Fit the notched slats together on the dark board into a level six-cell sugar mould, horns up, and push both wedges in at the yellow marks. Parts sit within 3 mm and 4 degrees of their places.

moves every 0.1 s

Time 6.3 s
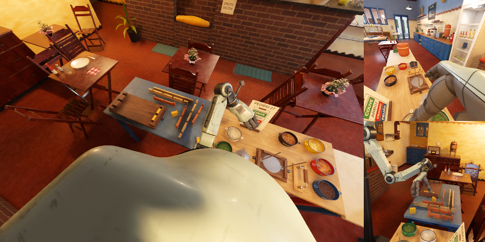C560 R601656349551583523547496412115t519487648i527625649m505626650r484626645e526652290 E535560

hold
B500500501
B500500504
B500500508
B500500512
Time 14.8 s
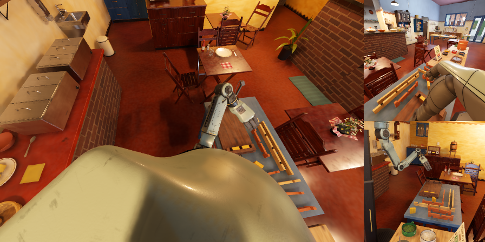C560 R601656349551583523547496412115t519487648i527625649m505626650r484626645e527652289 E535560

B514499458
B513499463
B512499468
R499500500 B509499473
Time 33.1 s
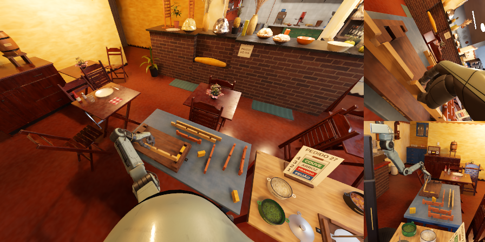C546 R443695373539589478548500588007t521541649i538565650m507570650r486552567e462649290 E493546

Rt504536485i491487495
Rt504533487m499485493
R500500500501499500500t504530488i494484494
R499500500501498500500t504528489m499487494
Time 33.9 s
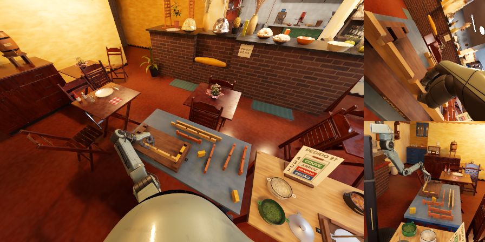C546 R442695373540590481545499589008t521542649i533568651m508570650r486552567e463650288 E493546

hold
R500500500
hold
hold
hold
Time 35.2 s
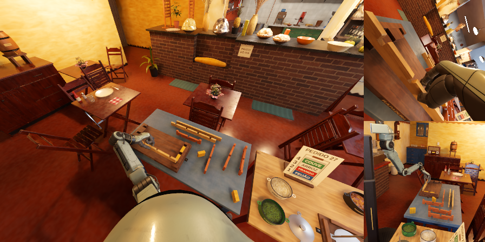C546 R442695373541590486546493588008t521542649i533568651m508569650r486552567e463651287 E493546

hold
Rt503526491i495483493m499490496
hold
hold
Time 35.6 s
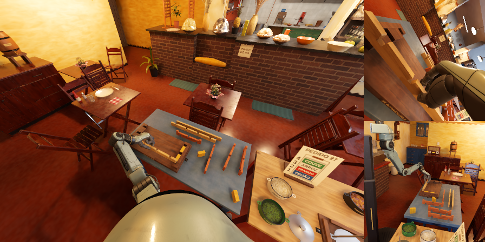C546 R442696373542590486547492588008t520541649i533568651m507569650r486552567e463651287 E493546

R500499499
R500500499
R500503499
R501506500
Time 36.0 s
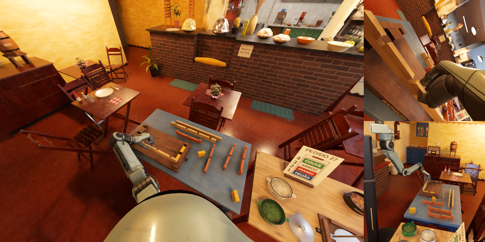C546 R442696373542590486547492588008t520541649i533568651m507569650r486552567e463651287 E493546

R501506499
R502505499501500500500
R501505499
R500505500500500499500
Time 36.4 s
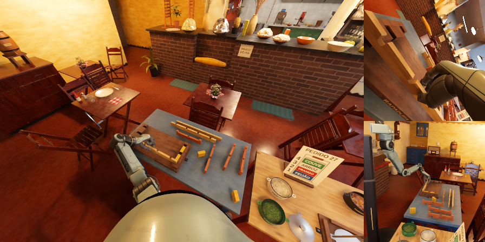C546 R443699373542590487547491588008t520541649i533568651m507569650r486552567e463651286 E493546

R500504500
R500503500t504526490i495482493m500491496
hold
R500500500500499500500
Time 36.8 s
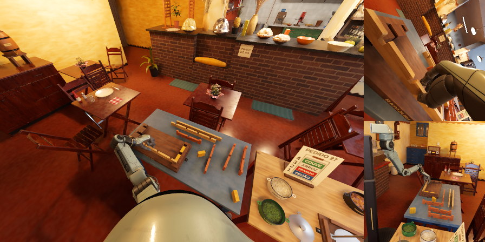C546 R443701373543589487547491588008t520541649i533567651m507569650r486552567e463651286 E493546

hold
hold
R500496500
R500492500
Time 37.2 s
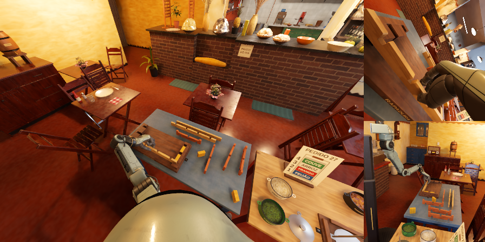C546 R443700373543589487546491588008t520541649i534567651m507569650r486552567e463651286 E493546

R500490500
R500491500
R500493500500500499500
R499496501i493482492
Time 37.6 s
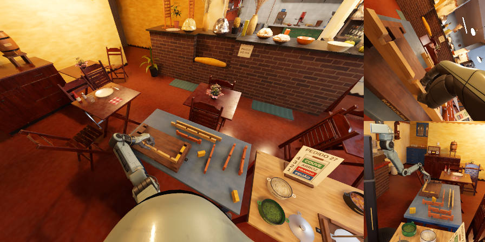C546 R443696373543589487546491588008t520541649i534567651m507569650r486552567e463651286 E493546

R499498501
R499498501
hold
hold
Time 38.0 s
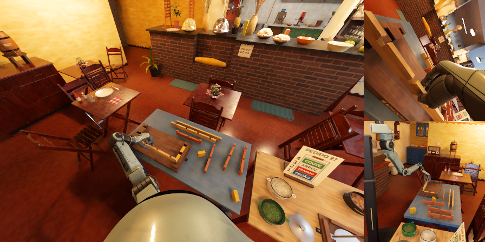C546 R442696373543589487546490588008t519541649i530567651m507569650r486552567e462650287 E493546

hold
hold
R500500501499501500500
R499500501499502500500
R499500501
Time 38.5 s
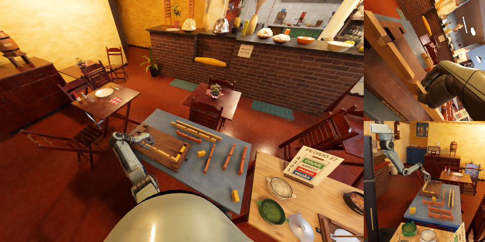C546 R442696374543589485548491588008t519541649i530567651m507569650r486552567e462650288 E493546

R500503500
R501504499
R502504499
R502504499
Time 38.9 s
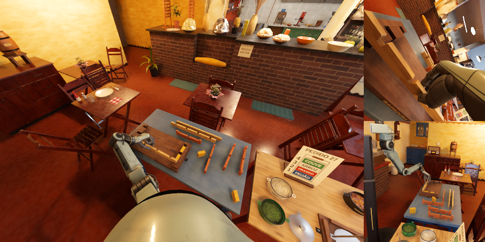C546 R442698374543589485548491587008t519541649i530567651m507569650r486552567e462650288 E493546

R501505499
R500505500
R499504500499500499500
R499503500
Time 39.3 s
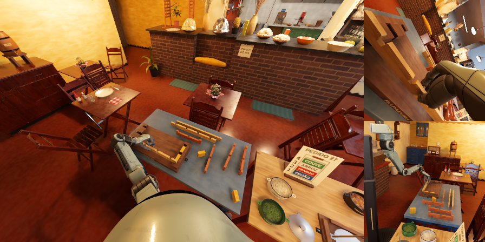C546 R443700373543589485548491587008t519541649i530567651m507569650r486552567e462650288 E493546

hold
hold
hold
R501504500t502513496i499490496m500496498
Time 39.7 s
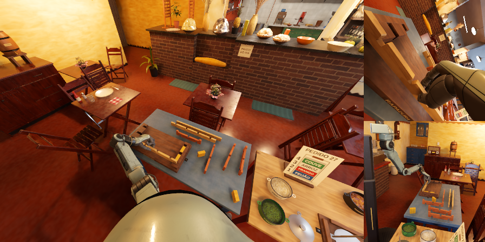C546 R442701373544588485548492587008t519541649i530567651m507569650r486552567e461649288 E493546

R500508500t501500500i500499500m500499500
R500509500t500499500i500501500m500501500
R500509500
R500507500t500500499i499501500m500501500
